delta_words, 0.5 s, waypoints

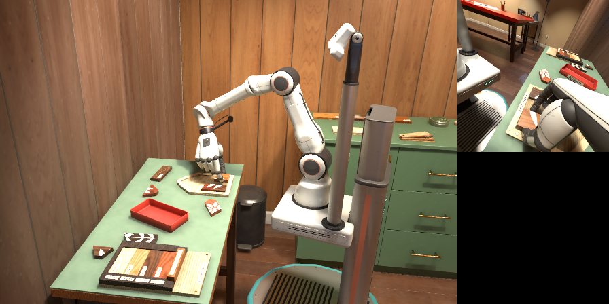R -21 840 1679, 32 95 4, -14 9 -99, 27, tips 21 33 176, 22 98 178, 9 64 89, -15 60 79, -31 60 72. Base. Camera 874, 0 40 92, 100 -1 0

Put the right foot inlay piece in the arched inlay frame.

R right 4 away 1 tipleft 1 close 15t501512498i501487497m500500500r500500499l501499500
